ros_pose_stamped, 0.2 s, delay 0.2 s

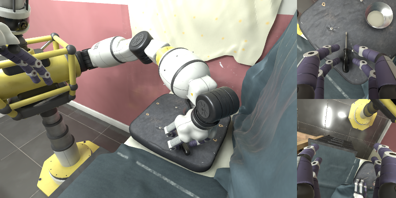R 479 -82 373, 0 0 -100, -58 81 0, 202, tips 29 -117 235, 29 116 235, -29 116 235, -29 -116 235. L 829 409 98, -38 20 -90, 47 88 0, 50, tips 29 38 235, 29 -38 234, -29 -37 235, -29 38 235. Camera 1106 -32 672, -62 53 -58, 65 76 0
right_pose: {position: {x: 0.4787, y: -0.0824, z: 0.3728}, orientation: {x: 0.306, y: -0.952, z: 0.000, w: 0.000}}
right_gripper: {position: 0.2017}
right_thumb: {thumb_x: 0.0295, thumb_y: -0.1166, thumb_z: 0.2346}
right_index: {index_x: 0.0295, index_y: 0.1164, index_z: 0.2347}
right_middle: {middle_x: -0.0295, middle_y: 0.1164, middle_z: 0.2347}
right_ring: {ring_x: -0.0295, ring_y: -0.1164, ring_z: 0.2347}
left_pose: {position: {x: 0.8288, y: 0.4095, z: 0.0979}, orientation: {x: -0.236, y: -0.946, z: -0.054, w: 0.214}}
left_gripper: {position: 0.0498}
left_thumb: {thumb_x: 0.0295, thumb_y: 0.0377, thumb_z: 0.2349}
left_index: {index_x: 0.0295, index_y: -0.0377, index_z: 0.2345}
left_middle: {middle_x: -0.0295, middle_y: -0.0375, middle_z: 0.2346}
left_ring: {ring_x: -0.0295, ring_y: 0.0376, ring_z: 0.2347}

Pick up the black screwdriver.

right_ring: {ring_x: -0.0295, ring_y: -0.1163, ring_z: 0.2347}
left_pose: {position: {x: 0.8278, y: 0.4100, z: 0.0990}, orientation: {x: -0.233, y: -0.946, z: -0.051, w: 0.220}}
left_gripper: {position: 0.0495}
left_thumb: {thumb_x: 0.0295, thumb_y: 0.0377, thumb_z: 0.2350}
left_index: {index_x: 0.0295, index_y: -0.0375, index_z: 0.2349}
left_middle: {middle_x: -0.0295, middle_y: -0.0375, middle_z: 0.2349}
left_ring: {ring_x: -0.0295, ring_y: 0.0380, ring_z: 0.2348}
